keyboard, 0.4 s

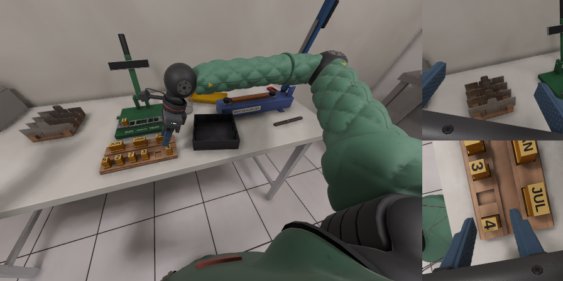R -162 343 361, -39 91 -11, -29 -1 96, 42. L -656 116 266, -4 18 98, 95 30 -1, 110. Base. Camera 425, 0 70 71, 100 0 0

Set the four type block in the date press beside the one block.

R> d7 f4 s4 L> a1
